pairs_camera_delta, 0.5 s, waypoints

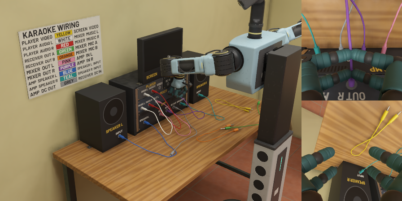R 638 -160 2332, -29 84 45, -21 40 -89, 49, tips 19 -32 116, 19 33 116, -19 33 117, -19 -33 116. L 157 -11 2139, -3 89 45, -68 31 -66, 0, tips 19 4 108, 19 -6 108, -19 -7 109, -19 7 108. Base. Camera 1015, -1 -91 -41

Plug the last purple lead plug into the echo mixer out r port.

R: position x=+29 y=+70 z=-2 rotation rx=-2.2 ry=+28.4 rz=+7.7 grip=-13 thumb thumb_x=+0 thumb_y=+6 thumb_z=-6 index index_x=+0 index_y=-7 index_z=-6 middle middle_x=+0 middle_y=-7 middle_z=-6 ring ring_x=+0 ring_y=+7 ring_z=-6 | L: position x=+7 y=-11 z=-24 rotation rx=-0.1 ry=+0.2 rz=+0.1 grip=+61 thumb thumb_x=+0 thumb_y=+33 thumb_z=+11 index index_x=+0 index_y=-36 index_z=+11 middle middle_x=+0 middle_y=-31 middle_z=+11 ring ring_x=+0 ring_y=+31 ring_z=+11 | base forward=+0 left=+0 turn_left=+0.0
